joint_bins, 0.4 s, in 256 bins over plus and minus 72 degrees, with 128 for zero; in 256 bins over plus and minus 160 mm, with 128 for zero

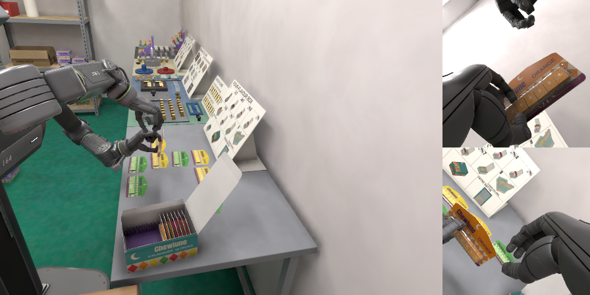R joints 118 12 -99 107 75 -68 78, 461 102 261, 6 2 -100, 91 41 6, 13, tips 13 26 105, 20 52 106, 5 52 105, -9 33 55, -18 33 50. L joints -6 40 -33 130 96 53 -85, 472 198 158, 97 12 -22, -22 0 -97, 9, tips 14 -24 91, 15 -52 91, 5 -38 53, -8 -35 47, -18 -35 42. Torso joints 690. Base. Camera 672 -673 643, 1 87 -49, 100 2 6

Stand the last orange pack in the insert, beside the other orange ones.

128 128 128 128 128 128 128 41 128 128 128 128 128 128 128 128 128 128 128 128 128 128 128 136 96 113 111 92 148 115 0 128 128 128 128 128 128 128 128 128 128 128 128 128 128 128 128 128 128 128
